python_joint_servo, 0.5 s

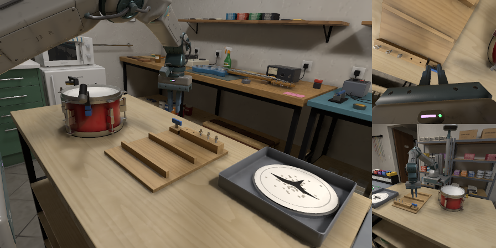R joints 12 59 48 72 -43 67 3, 679 141 120, 1 1 -100, -57 82 0, 16. Torso joints 572. Base. Camera 198 -491 381, 60 70 -37, 77 -63 6
arm.servo_j([0.214, 1.022, 0.843, 1.251, -0.758, 1.175, 0.047])
arm.gripper.move(0.016)
torso.move(0.572)
base.move(0.000, 0.000, 0.000)

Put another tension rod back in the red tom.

arm.servo_j([0.315, 1.113, 0.810, 1.111, -0.768, 1.203, -0.014])
